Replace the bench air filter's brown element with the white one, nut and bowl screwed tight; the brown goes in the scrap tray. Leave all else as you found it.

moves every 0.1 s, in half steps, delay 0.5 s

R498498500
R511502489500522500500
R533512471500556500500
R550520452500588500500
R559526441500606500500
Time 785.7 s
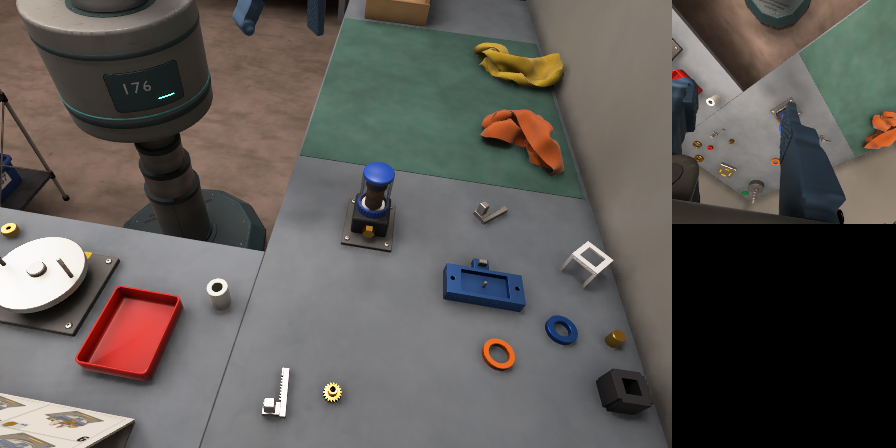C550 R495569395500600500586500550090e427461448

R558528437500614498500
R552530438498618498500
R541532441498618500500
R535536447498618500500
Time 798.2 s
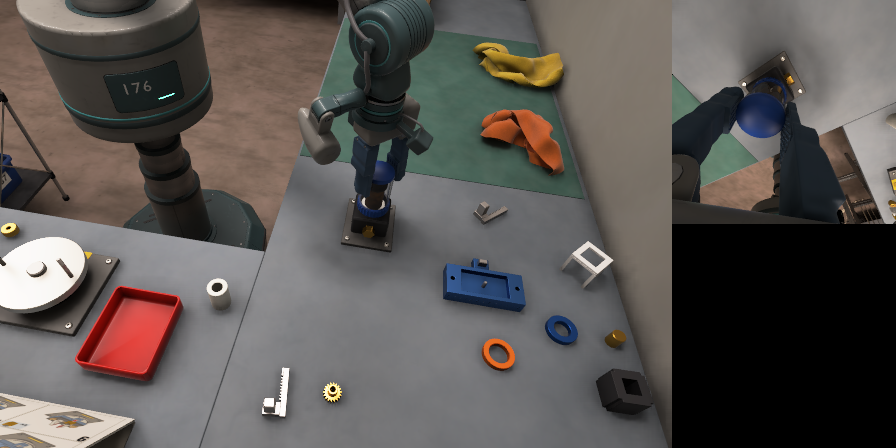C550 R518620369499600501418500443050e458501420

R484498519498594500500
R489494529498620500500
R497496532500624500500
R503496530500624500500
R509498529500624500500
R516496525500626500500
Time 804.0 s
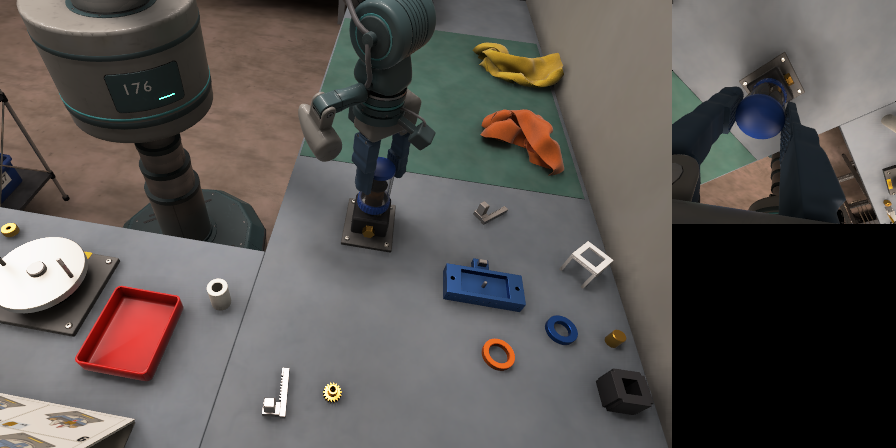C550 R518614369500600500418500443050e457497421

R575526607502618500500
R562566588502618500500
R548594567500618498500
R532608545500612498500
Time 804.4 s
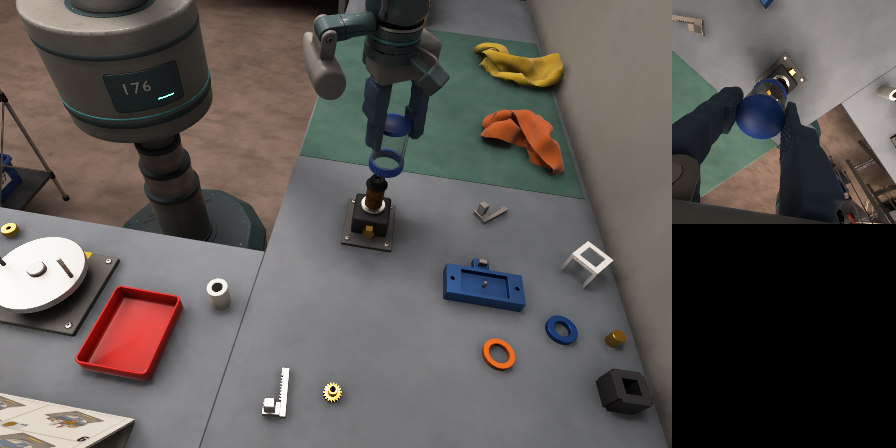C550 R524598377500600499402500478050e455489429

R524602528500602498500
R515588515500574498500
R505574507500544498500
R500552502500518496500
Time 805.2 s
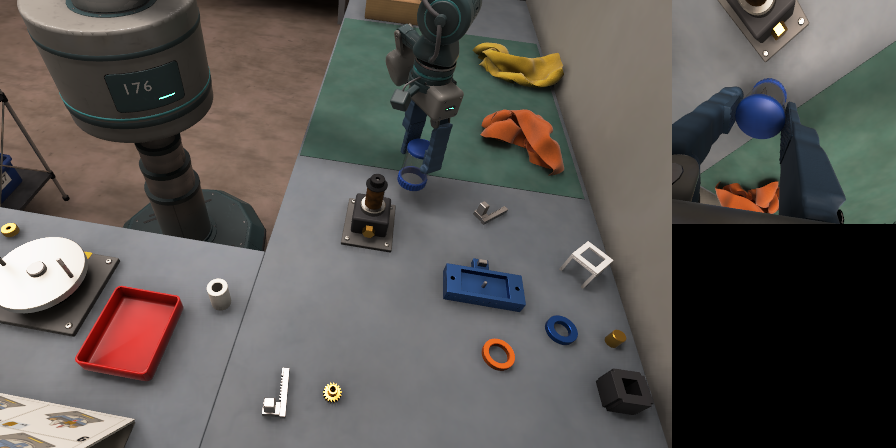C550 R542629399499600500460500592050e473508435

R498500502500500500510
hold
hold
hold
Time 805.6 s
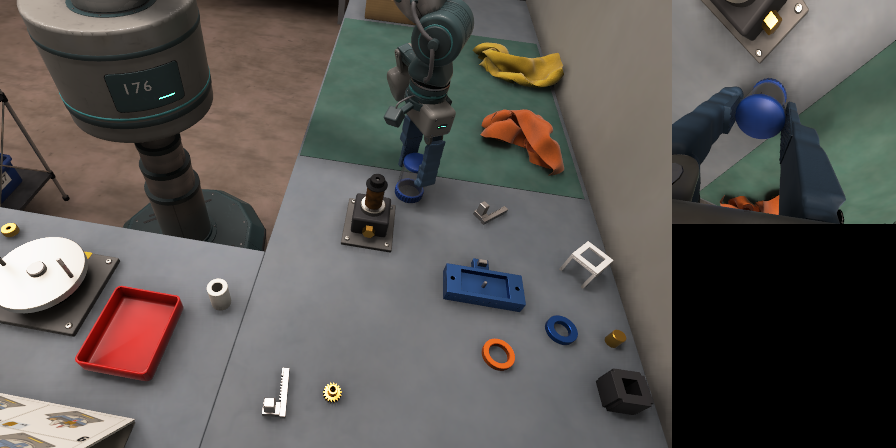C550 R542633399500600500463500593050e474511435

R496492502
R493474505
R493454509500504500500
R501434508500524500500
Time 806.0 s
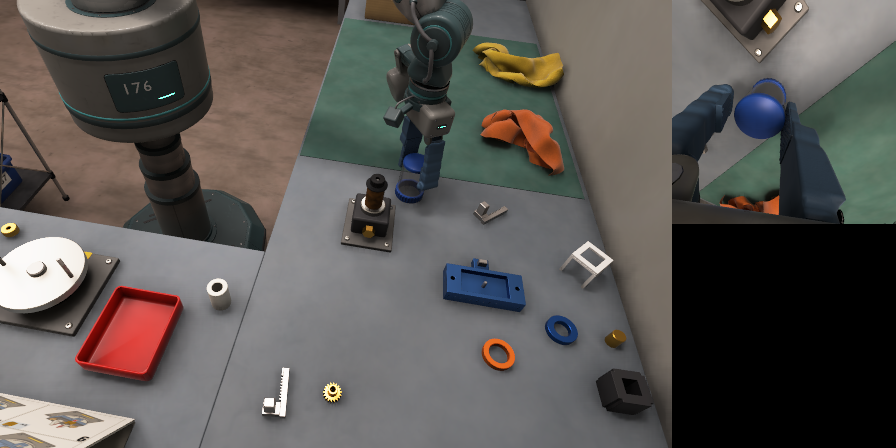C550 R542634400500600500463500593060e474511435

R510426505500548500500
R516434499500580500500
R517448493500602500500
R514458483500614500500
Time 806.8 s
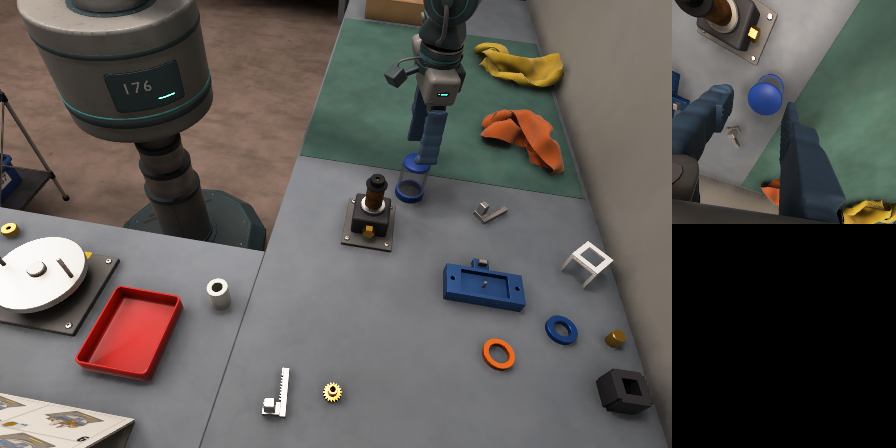C550 R545617400500600500513500599060e471503437

R479484448500616498500
R471490445498616500500
R467492445498616500500
R461496446498616500500
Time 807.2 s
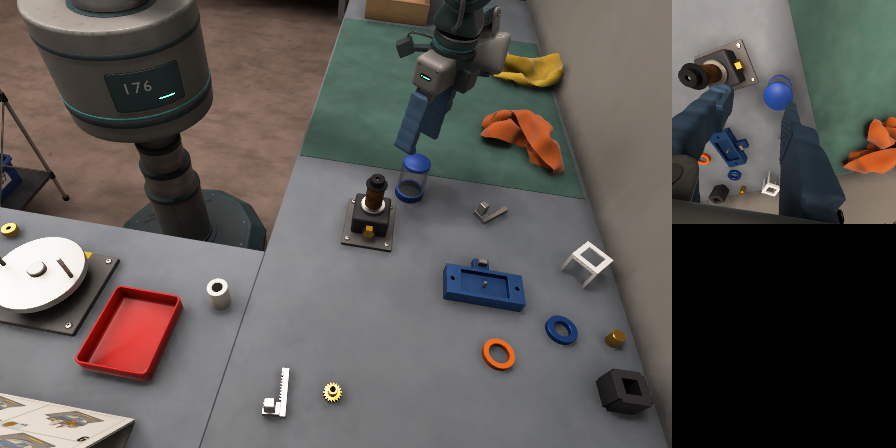C550 R546611393499600500582500557060e470504434

R456498448500616500500
R452500452500616500500
R450504455500616500500
R447508461498616500500
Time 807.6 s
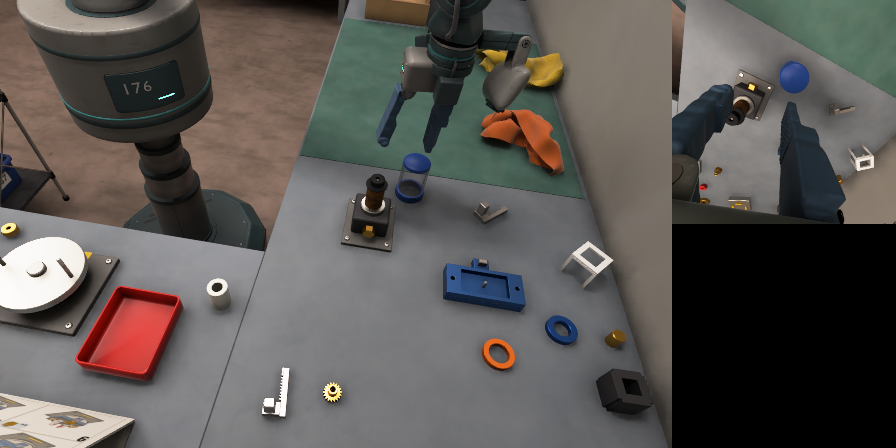C550 R541609382500600500598500479060e467504429

R447512467498616502500
R452520480500614502500
R461530488500608500500
R476544496500572500500
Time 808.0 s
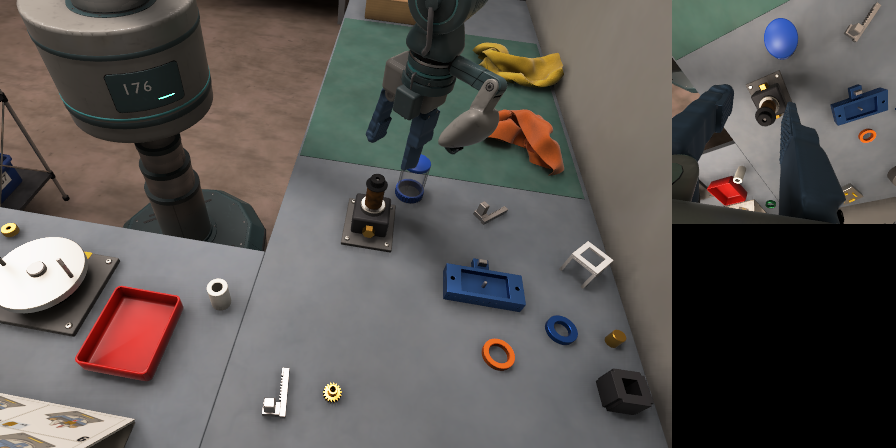C550 R531610372500600501551501414060e463503423

R488552499500532500500
R497546506
R501528510
R501510510
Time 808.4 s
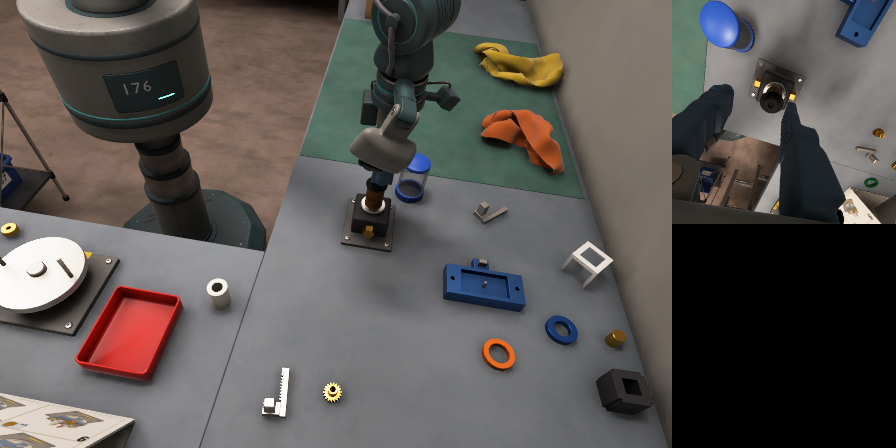C550 R522614367500600500473500404060e459501420

hold
hold
R498498502500500500466
hold
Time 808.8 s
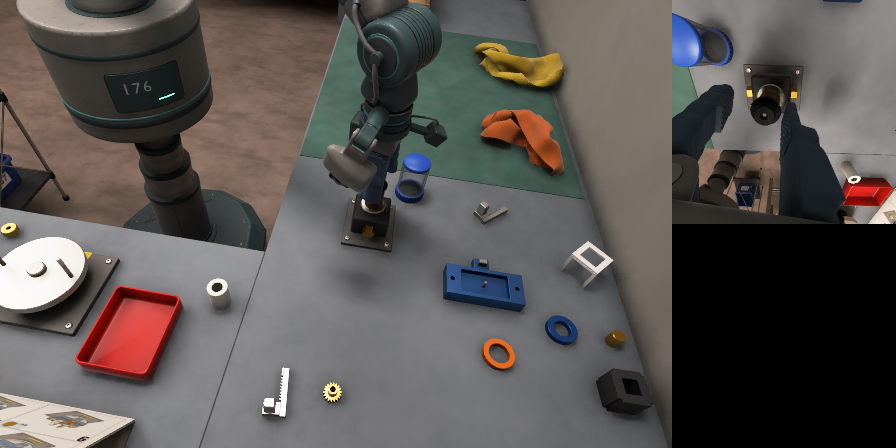C550 R522624368500600501460501409060e461505419

hold
hold
hold
hold
R502498500500474500500
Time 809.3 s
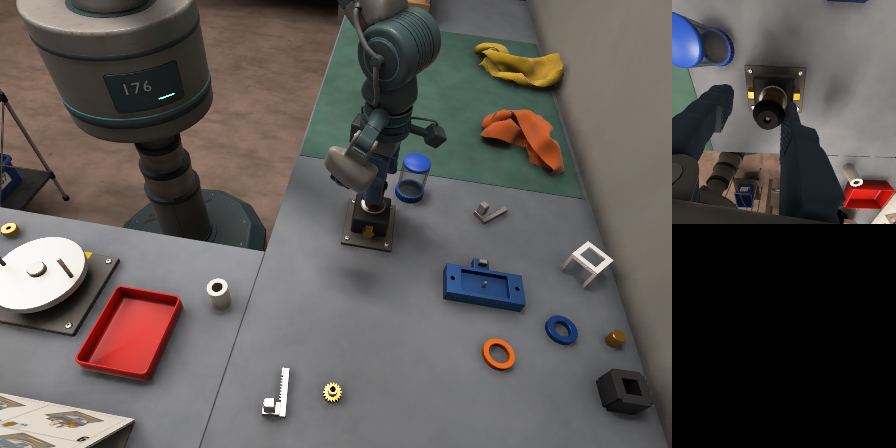C550 R522624368500600500460500408048e461505419

R508496499500426500500
R514496501500390500500
R516496503500376498500
R515496507500376498500
R513496511500376498500
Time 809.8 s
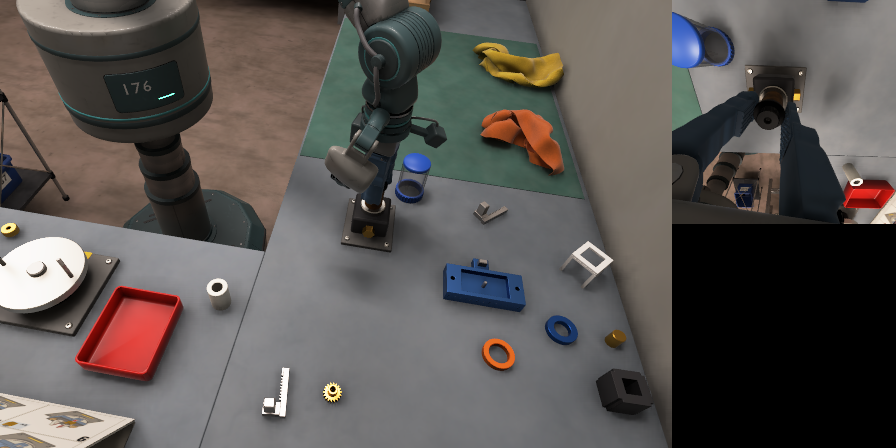C550 R522624368500600500461500408033e461506419

R511496515500376498500
R507496517500376498500
R504496520502376498500
R500496520502376500500
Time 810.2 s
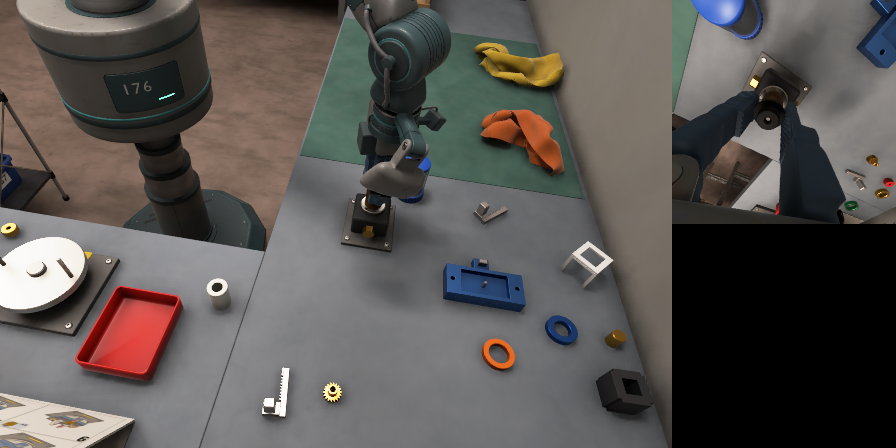C550 R525624368499600500535500406033e463508419

R494496520502376500500
R490496519502376500500
R486496517502376500500
R485496515502376500500
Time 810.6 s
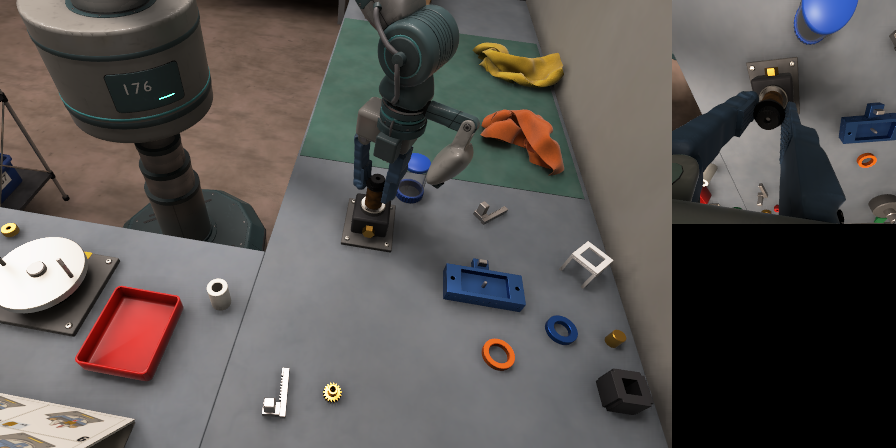C550 R528624371500600499594500467033e464507421

R481496512500376500500
R479496508500376500500
R478496504500376502500
R478496500500376502500
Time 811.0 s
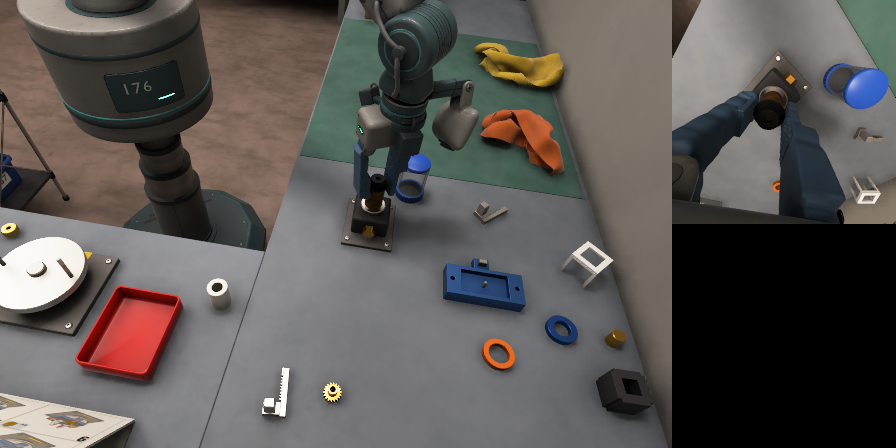C550 R527624374500600500585500552033e464505423

R478496496500376502500
R481498492500376502500
R483498488500376502500
R485498485500376502500
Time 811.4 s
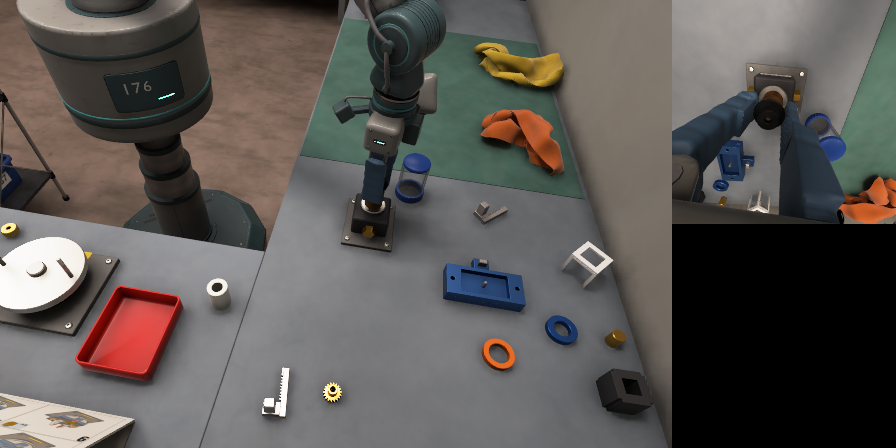C550 R524624376501600500514500599033e462502423

R489496483500376500500
R494496481500376500500
R498496482498374500500
R502496482498374500500
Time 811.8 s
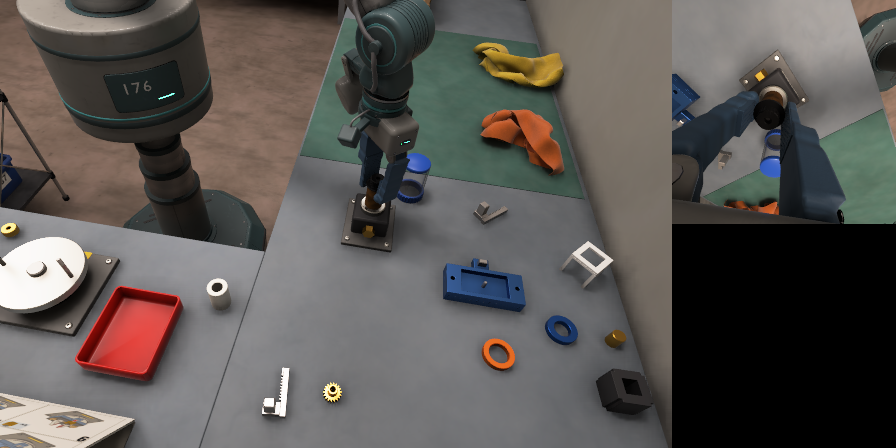C550 R521624375501600500432500574033e460501422

R503498486498402500500
R501498494498450500500
hold
hold
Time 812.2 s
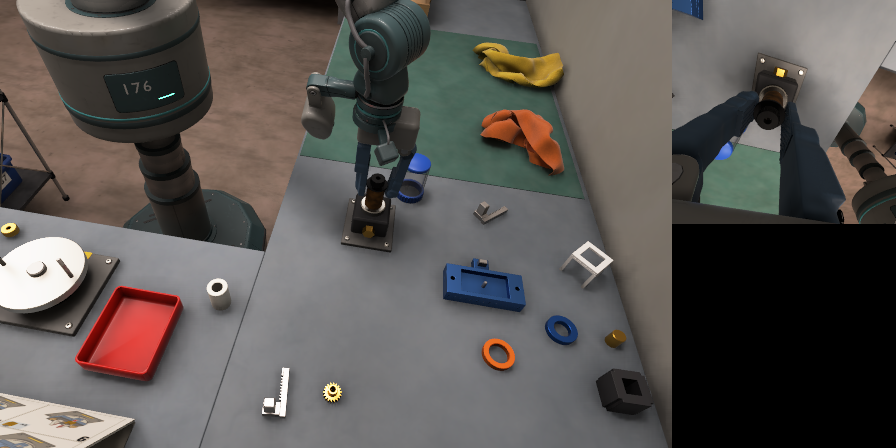C550 R519624372500600501400500495033e460502420

hold
R496498500500500500510
R492498499500508500500
R488498505500548500500
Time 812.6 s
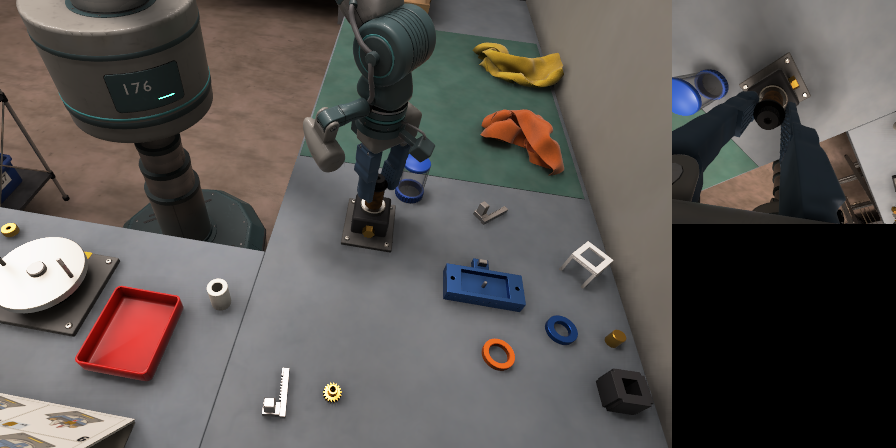C550 R520624370500600501418500442033e460503419

R485498513498594500500
R490496521498620500500
R498496524500624500500
R502496522500626500500
R506496521500626500500
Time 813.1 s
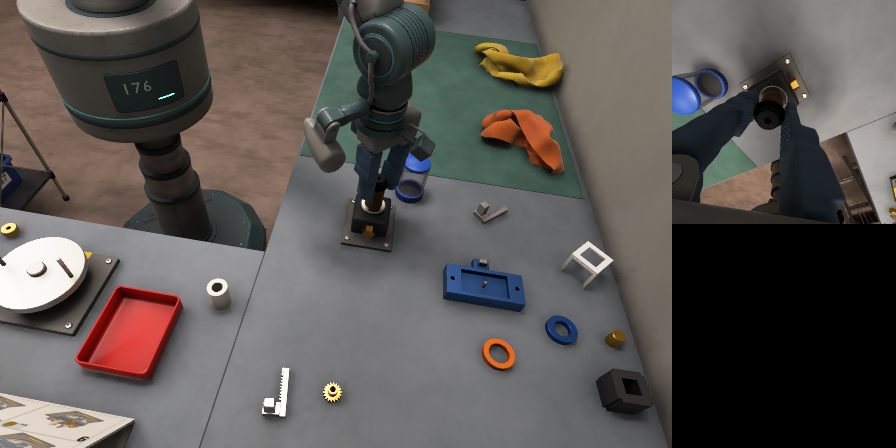C550 R519624370500600500416500446039e460503420

R510496519500624500500
R515496515500624498500
R517498512500624498500
R519498508500624500500
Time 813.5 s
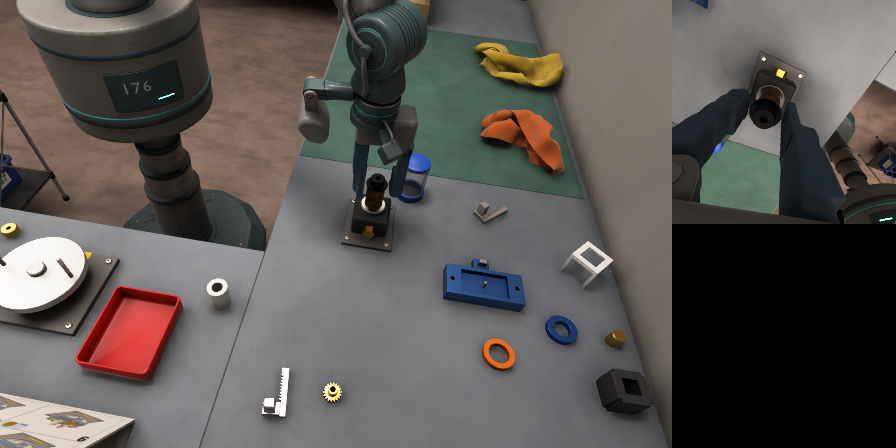C550 R518624374500600500403500526043e460500422

R520498504500624500500
R520496498500624500500
R517496491500626498500
R515496487500626498500
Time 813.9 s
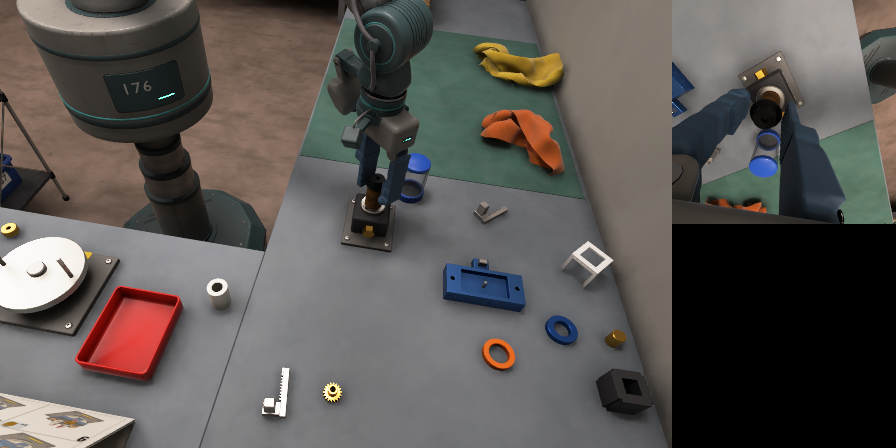C550 R521624377500600500459500591043e461501423

R512498483500624498500
R508498483500624500500
R504498480500624500500
R500496478498624500500
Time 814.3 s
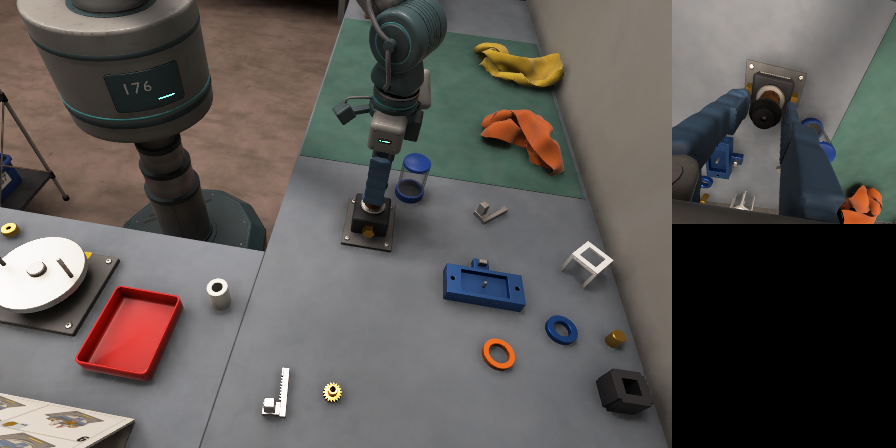C550 R526624377499600500544500590043e464504423

R494498479498624500500
R490496481498624500500
R485496483500624500500
R481496484500624500500
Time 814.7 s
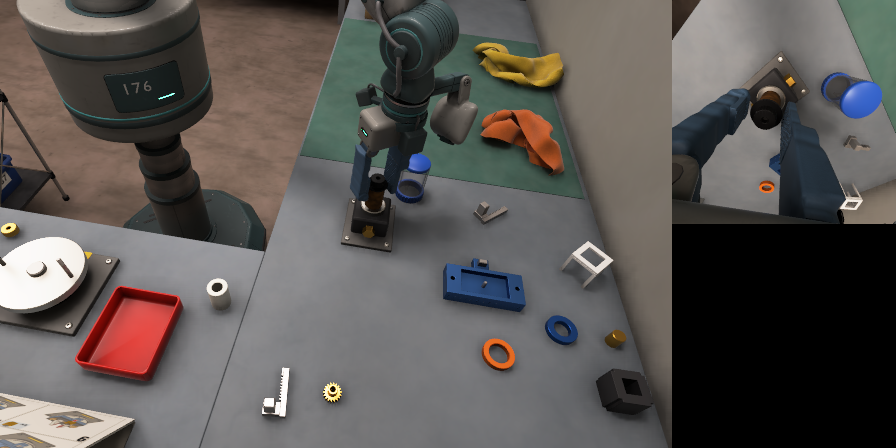C550 R529624373500600500597500523043e464508421

R479496488498624500500
R476496494498624500500
R476496502500624500500
R477498508500618500500
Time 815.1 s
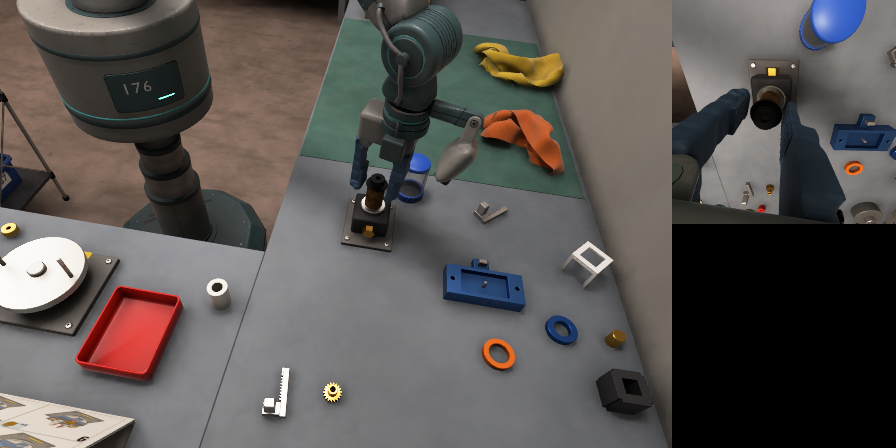C550 R528624369500600500580500439043e464509419

R485498507500576500500
R494496503500530500500
hold
hold
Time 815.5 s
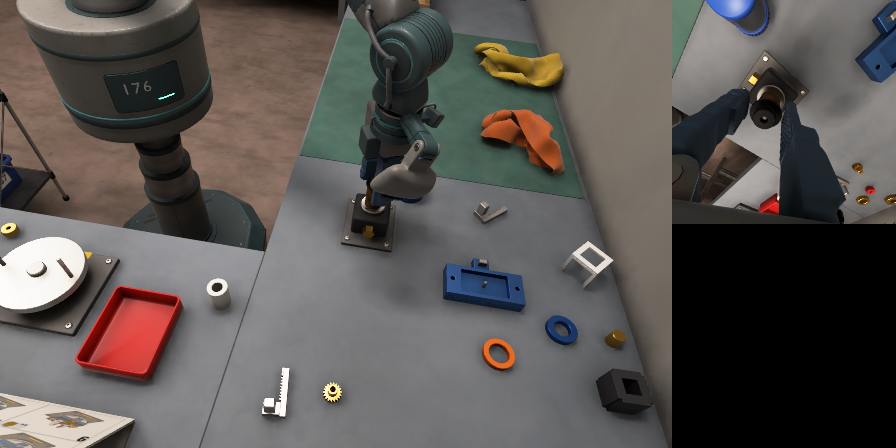C550 R524624367500600500504500400043e461507418

R496498502500500500483
hold
hold
hold
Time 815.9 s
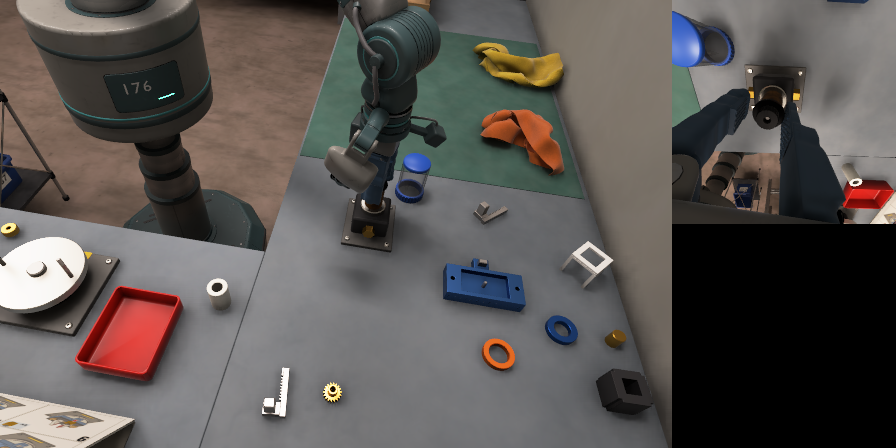C550 R522624368500600500460500409043e461505419

hold
hold
R498496500500490500500
R504496498500450500504
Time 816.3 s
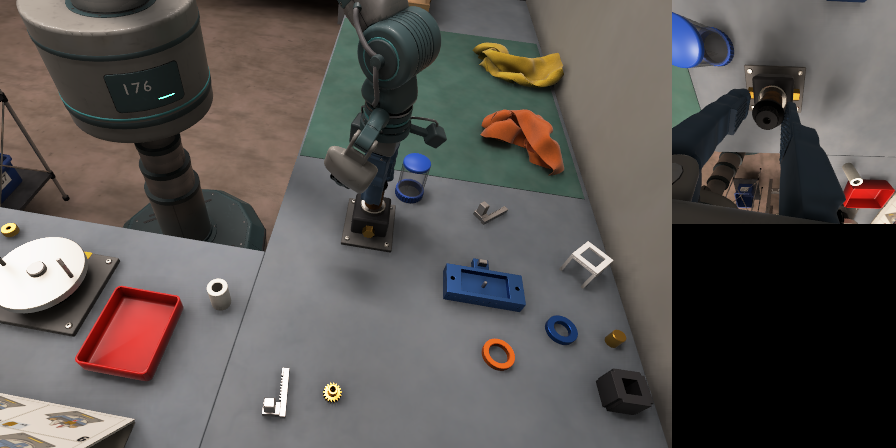C550 R522624368500600500460500409033e461505419

R512496499500406500500
R516496501500382500500
R516496505500376498500
R515496509500376498500
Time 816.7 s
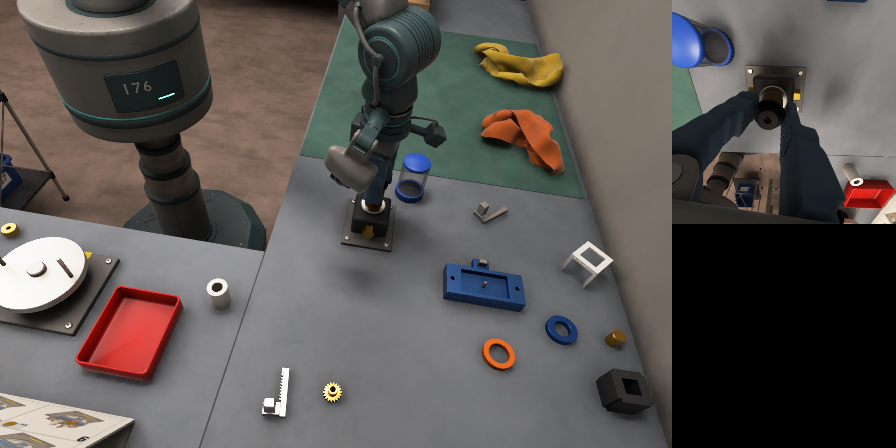C550 R522624368500600500462500408033e461505419

R513496513500376498500
R509496517500376498500
R506496519502376498500
R500496520502376500500
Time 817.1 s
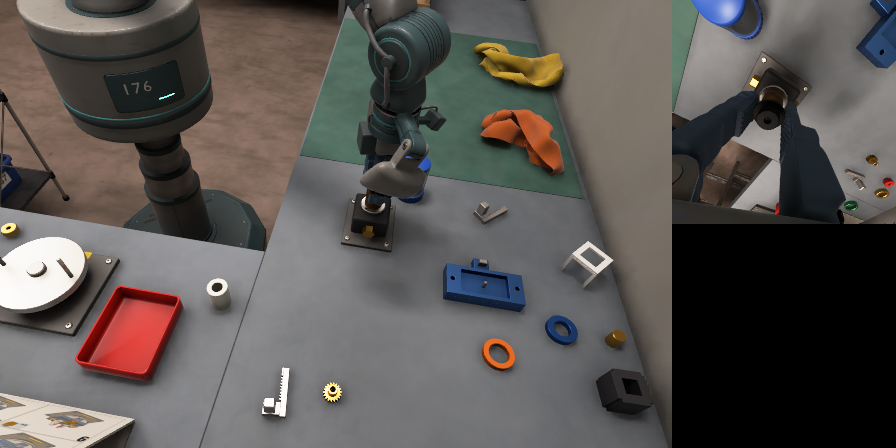C550 R525624368499600500535500406033e463507419

R496496522502376500500
R492496521502376500500
R488496519502376500500
R484496517502376500500
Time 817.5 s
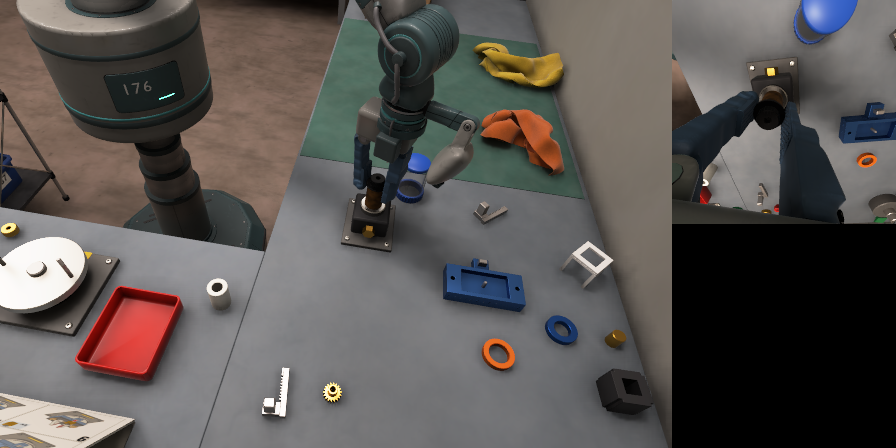C550 R528624371500600500594500467033e464508421

R483496515502376500500
R479496510502376500500
R477496506502376500500
R478496502500376502500
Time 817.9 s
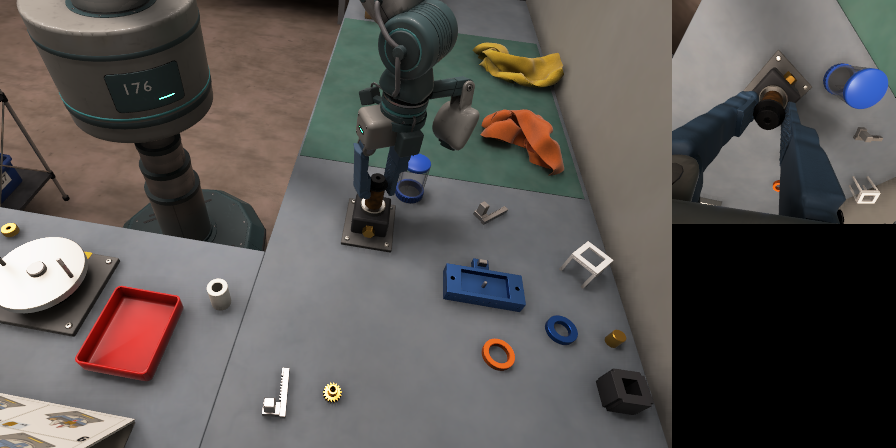C550 R527624374500600499585500552033e464505422

R478496498500376502500
R478496494500376502500
R481496490500376502500
R483496486500376502500
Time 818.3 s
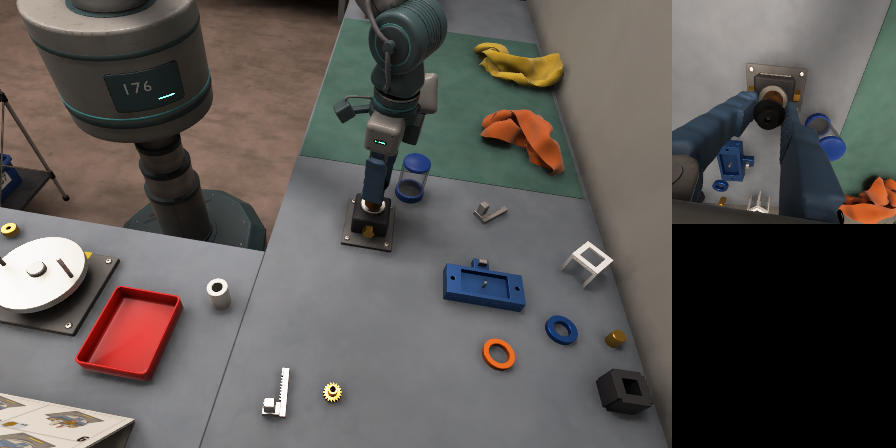C550 R524624376500600500514500599033e462502423

R487496485500376502500
R491496483500376502500
R496496482500376500500
R500496482500376500500
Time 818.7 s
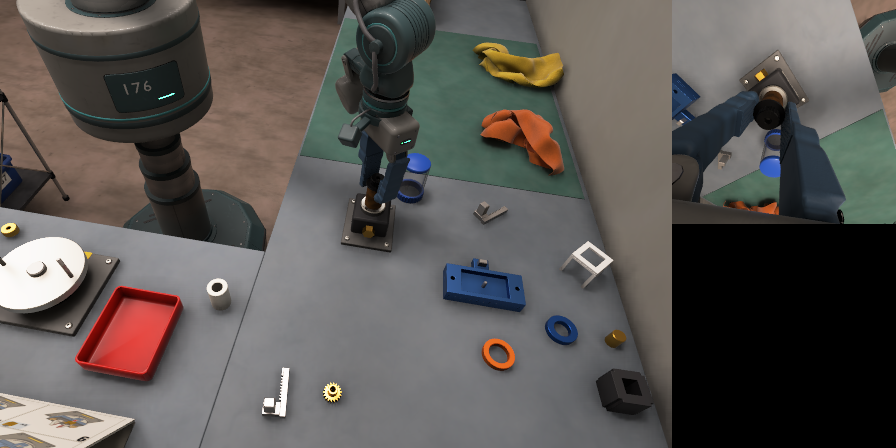C550 R521624375500600500432500573033e461501423

R503496484498384500500
R503496490498424500500
hold
hold
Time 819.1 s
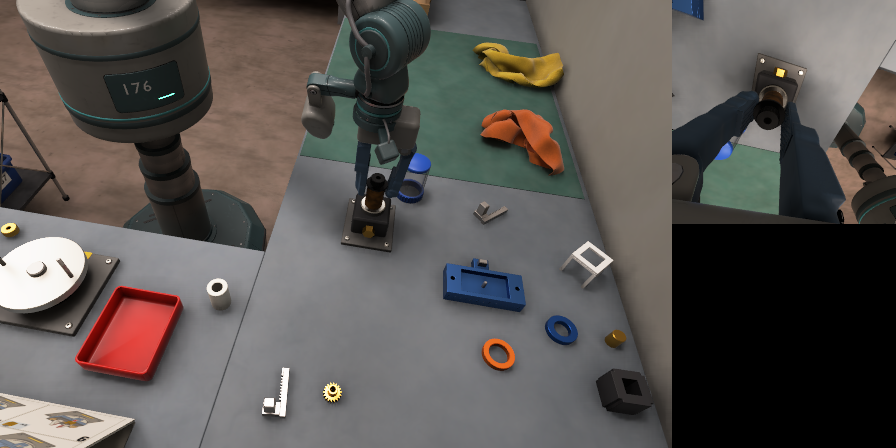C550 R519624372500600501400500494033e460502421

R498496500498500500500
R498496500498500500510
R496496498498500500509
R492496499500508500500
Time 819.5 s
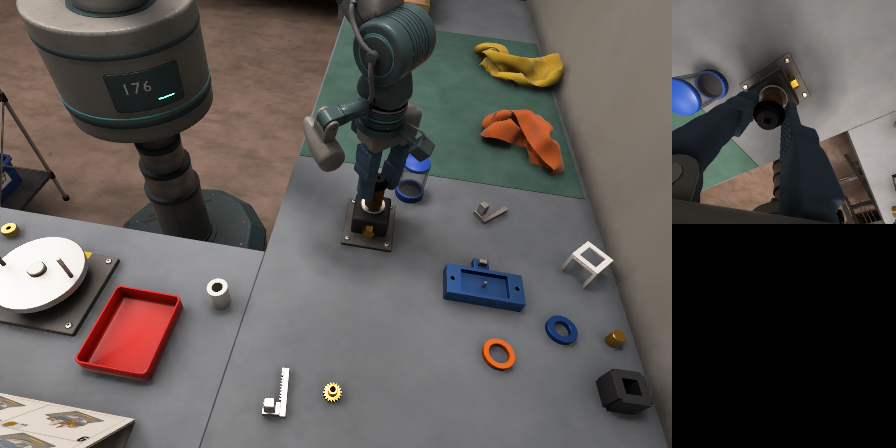C550 R520624370500600501418500442033e460503420

R490496505500548500500
R487498515500594500500
R490498521498620500500
R494498524500624500500
R502496522500624500500
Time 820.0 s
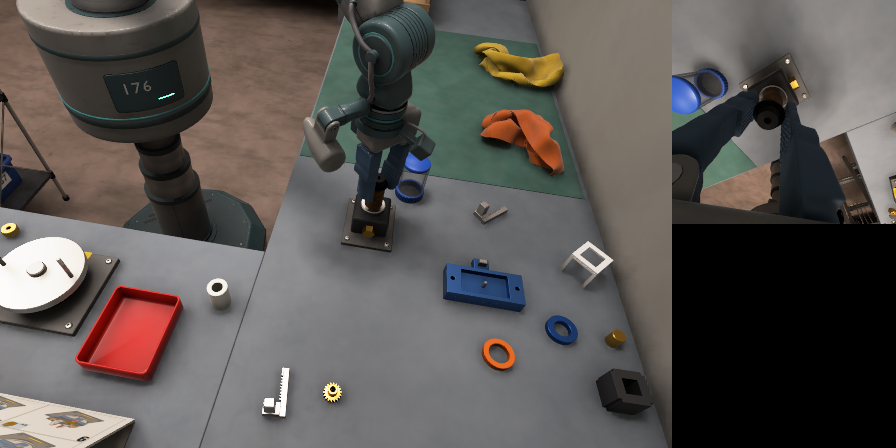C550 R520624369500600500418500443040e460503420

R506496523500626500500
R510498519500626500500
R513498515500624500500
R517498510500624500500
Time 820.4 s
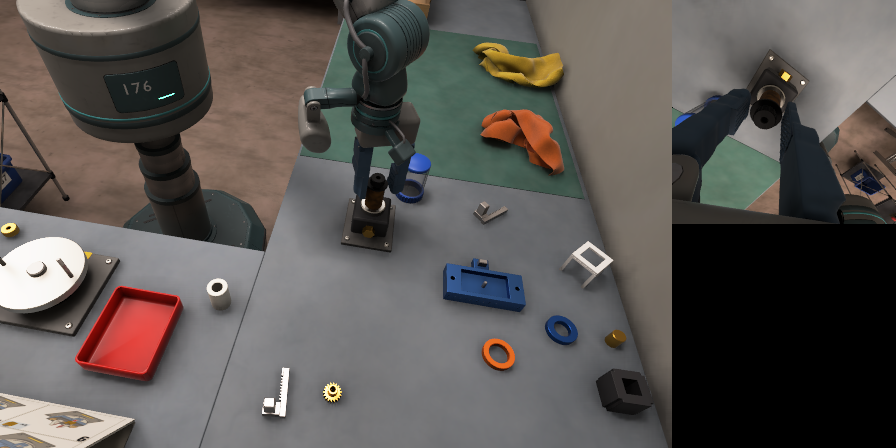C550 R518624372500600499400500504042e459501421

R519496508500624500500
R520496504500624498500
R520496498500624498500
R517498493500624498500
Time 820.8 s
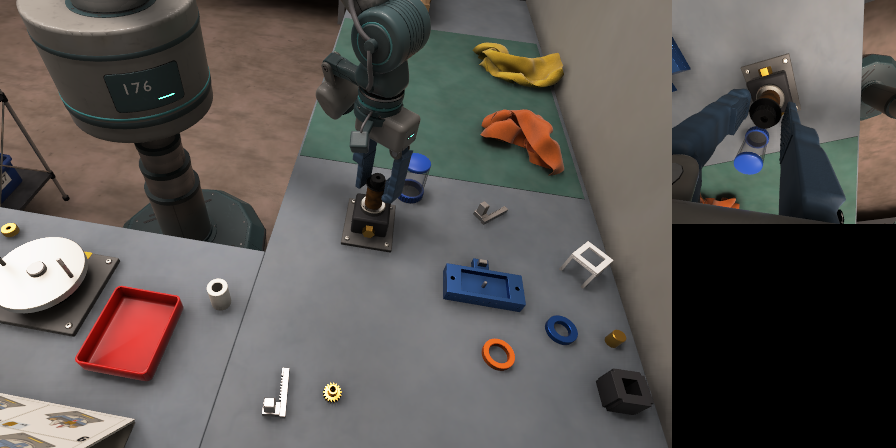C550 R520624376500600500440500580042e461500423

R515498487500626500500
R512496483498626500500
R508498481498624500500
R504498480498624498500
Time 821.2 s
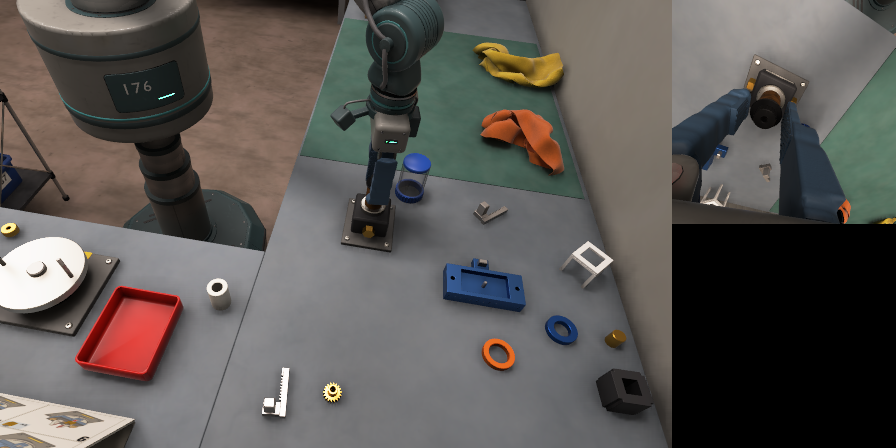C550 R525624377500600500523500597042e463503424

R500496478500624498500
R494496479500624500500
R490496481500624500500
R485498483498624500500
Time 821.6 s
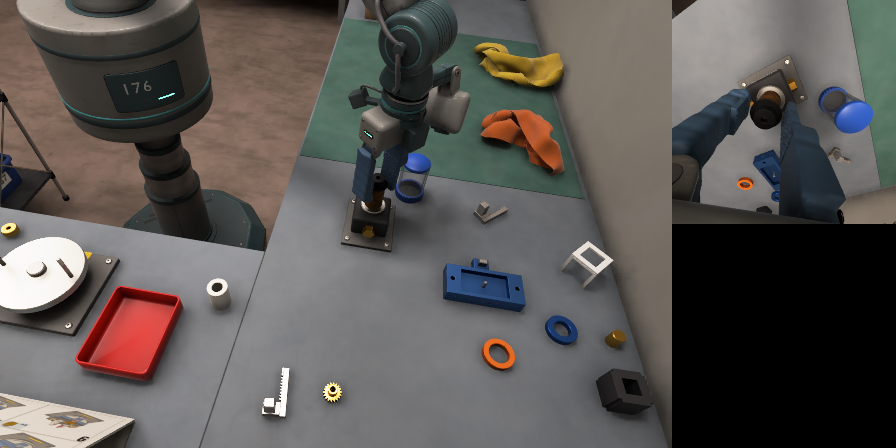C550 R528624374499600500590501543042e464507422

R481496484498624500500
R479496490498624500500
R476496494500624500500
R476498502500624500500
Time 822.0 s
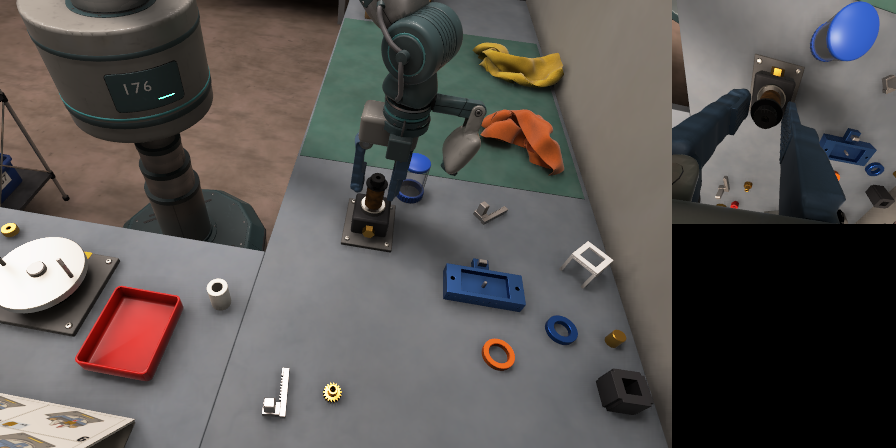C550 R528624370499600500591501458042e464509420

R479498506500618500500
R485496507498576500500
R492496503500530500500
hold
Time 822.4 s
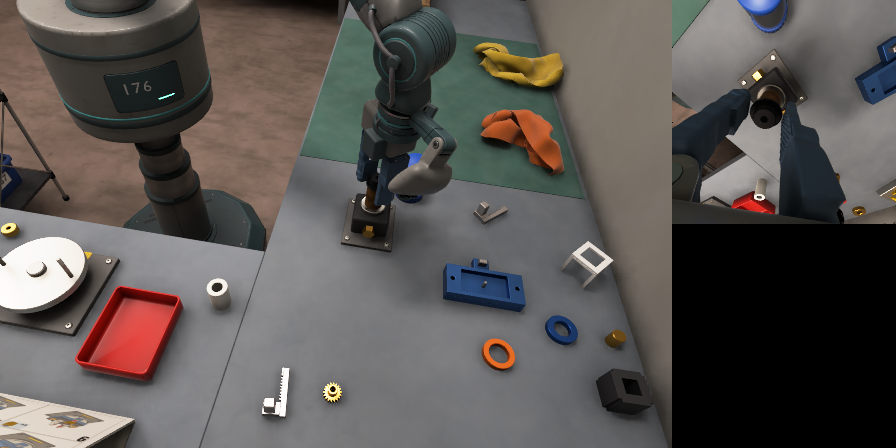C550 R525624367500600500526500403042e462507419

hold
R498496502500500500484
R498496502
hold
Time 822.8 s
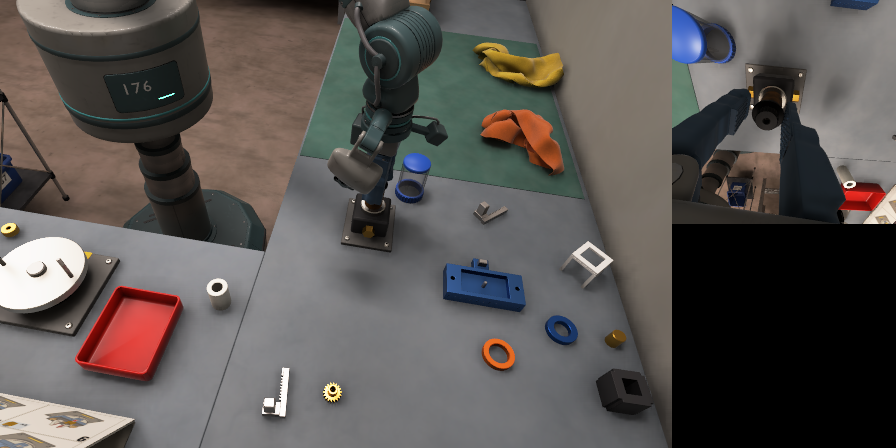C550 R521624368500600500460500408042e461505419

hold
R498498500500492500500
R504498498500450500500
R512498499500404500504
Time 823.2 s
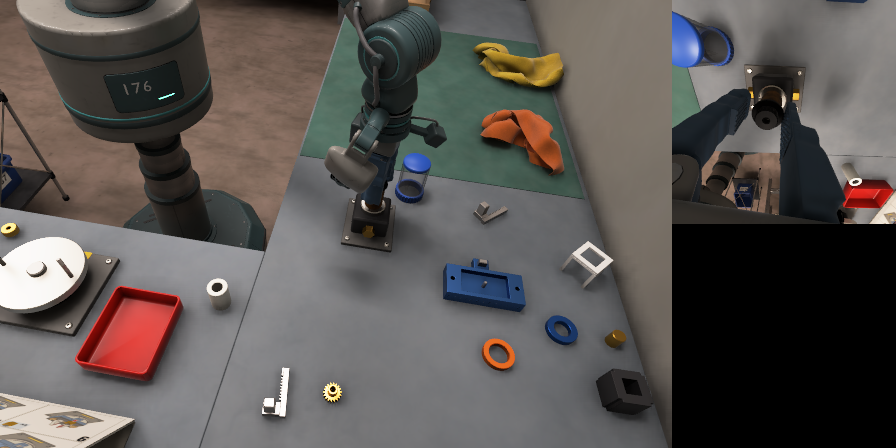C550 R522624368500600500460500408041e461505419

R516498503500380500500
R516498505500376498500
R515498509500376498500
R513498513500376498500
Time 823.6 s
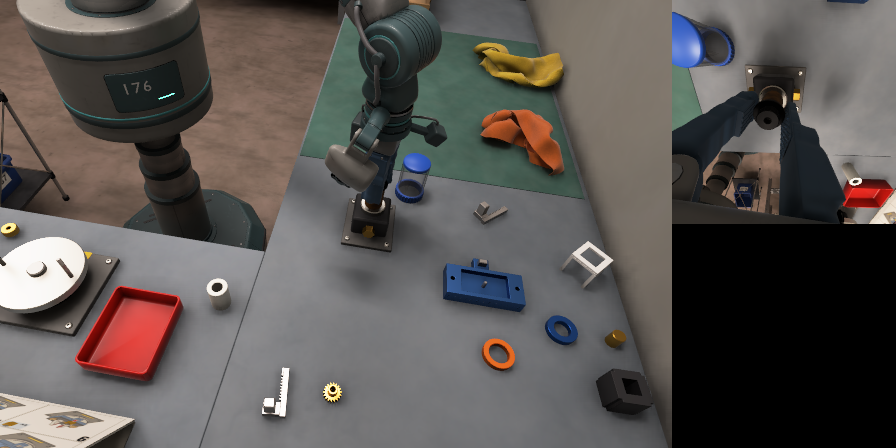C550 R522624368500600500464500407033e461505419

R509498517500376500500
R504498518502376500500
R500498520502376500500
R496498520502376500500
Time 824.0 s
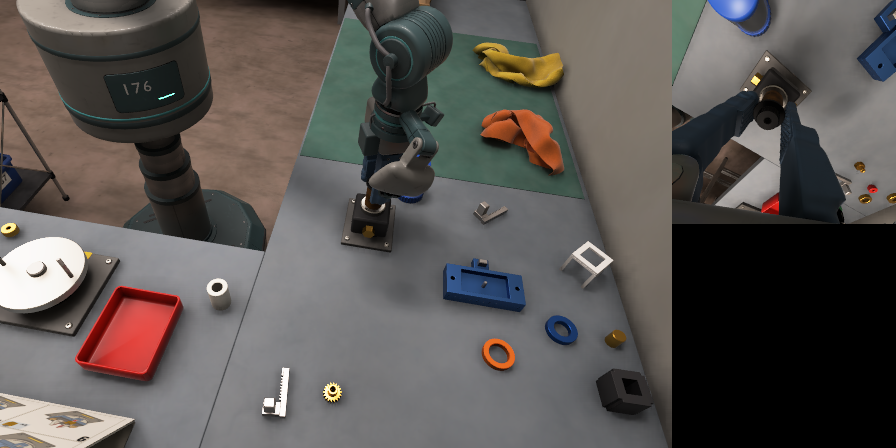C550 R525624368499600500545500411033e463508419

R492498519502376500500
R488498519502376500500
R484498517502376500500
R483498515502376502500
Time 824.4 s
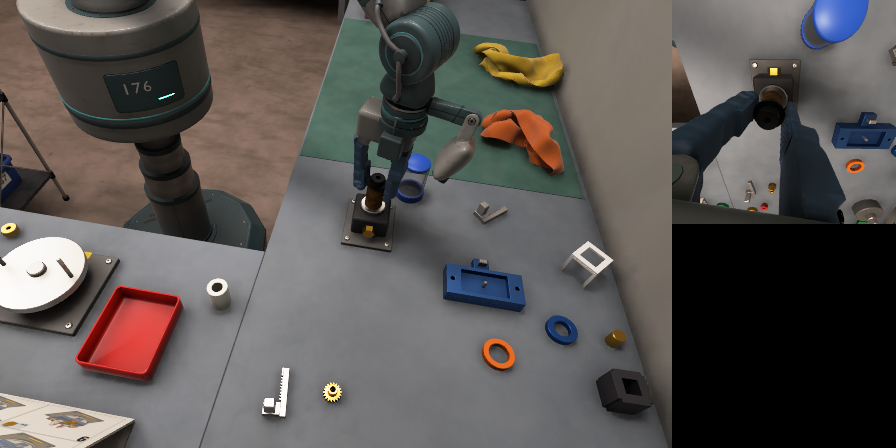C550 R528624371500600499598500478033e464507421

R479498510502376502500
R477498506502376502500
R478498502500376500500
R478498498500376500500
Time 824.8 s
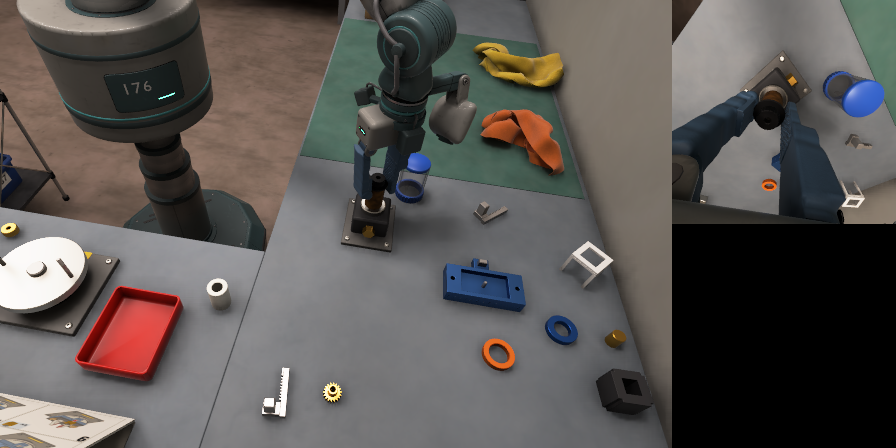C550 R527624375500600499579500562033e463504423

R478498494500376502500
R481498490500376502500
R485498487500376502500
R487498485500376502500
